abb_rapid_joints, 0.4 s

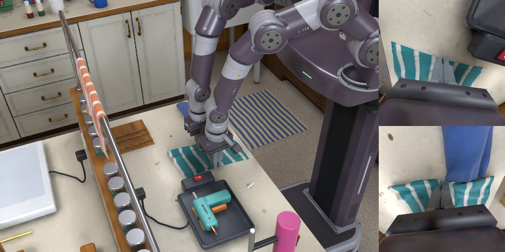R joints -18 69 7 91 12 13 -90, 446 -50 815, 0 5 -100, -99 -12 0, 6. L joints -20 48 51 60 6 20 -70, 436 46 815, 0 -4 -100, 99 11 0, 4. Torso joints 809. Base. Camera 823 925 1780, -25 -72 -64, -93 36 -4
T_ROB_R: MoveAbsJ [-18.3,69.1,6.8,90.7,11.7,12.8,-89.8], vmax, fine, tool0;
T_ROB_R: g_MoveTo 5.7;
T_ROB_L: MoveAbsJ [-19.7,47.9,51.5,59.7,6.3,20.1,-69.6], vmax, fine, tool0;
T_ROB_L: g_MoveTo 4.4;
Set_torso [808.9];
Set_base [0.0,0.0,0.0];

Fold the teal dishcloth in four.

T_ROB_R: MoveAbsJ [-18.4,69.4,7.0,90.6,11.9,12.6,-89.9], vmax, fine, tool0;
T_ROB_R: g_MoveTo 6.3;
T_ROB_L: MoveAbsJ [-19.4,48.4,51.4,59.2,7.5,20.4,-71.0], vmax, fine, tool0;
T_ROB_L: g_MoveTo 7.0;
